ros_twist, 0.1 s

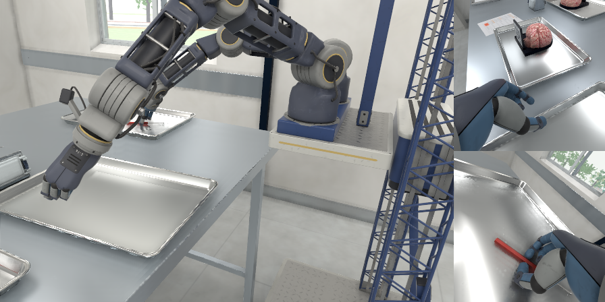R 890 63 1, 26 16 -95, 53 -85 0, 6, tips 15 24 91, 16 47 91, 6 37 55, -8 35 49. L 542 737 124, 58 -27 -77, 6 -93 37, 16, tips 13 -19 105, 13 -60 105, 5 -37 62, -9 -34 56. Camera 38 1111 436, 37 -84 -38, -91 -42 4

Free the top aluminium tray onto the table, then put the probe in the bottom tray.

right_twist: {linear: {x: 0.000, y: 0.000, z: 0.000}, angular: {x: 0.00, y: 0.00, z: 0.00}}
right_gripper: {position: 0.012}
right_thumb: {thumb_x: 0.000, thumb_y: 0.016, thumb_z: 0.000}
right_index: {index_x: 0.000, index_y: 0.000, index_z: 0.000}
right_middle: {middle_x: 0.000, middle_y: 0.000, middle_z: 0.017}
right_ring: {ring_x: 0.000, ring_y: -0.005, ring_z: 0.017}
left_twist: {linear: {x: 0.000, y: 0.000, z: 0.000}, angular: {x: 0.00, y: 0.00, z: 0.00}}
left_gripper: {position: 0.017}
left_thumb: {thumb_x: 0.000, thumb_y: 0.000, thumb_z: 0.000}
left_index: {index_x: 0.000, index_y: 0.000, index_z: 0.000}
left_middle: {middle_x: 0.000, middle_y: 0.000, middle_z: 0.000}
left_ring: {ring_x: 0.000, ring_y: 0.000, ring_z: 0.000}
